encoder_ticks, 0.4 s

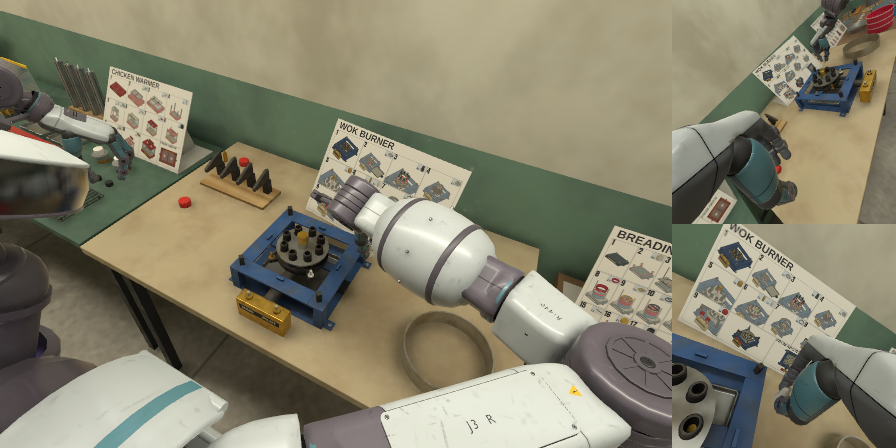R joints 121 52 -96 122 50 -82 88, 708 -172 123, 0 1 -100, 97 -24 0, 0, tips 22 44 153, 25 74 155, 9 55 80. L joints 92 105 -55 129 106 -54 -11, 500 436 239, 0 1 -100, -82 57 1, 37, tips 22 -29 154, 34 -87 155, 9 -86 154. Torso joints 387. Base. Camera 102 -351 768, 67 30 -68, 46 -88 6
3429,2639,951,3431,2618,1118,3053,0,22,44,153,25,74,155,9,55,80,3094,3245,1417,3517,3253,1429,1924,37,22,-29,154,34,-87,155,9,-86,154,387,0,0,2048

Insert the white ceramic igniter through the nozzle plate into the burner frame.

3465,2533,977,3503,2703,881,3323,0,24,54,150,26,63,151,9,56,79,3093,3245,1416,3517,3253,1430,1924,37,21,-29,154,34,-87,155,9,-87,155,388,0,0,2048
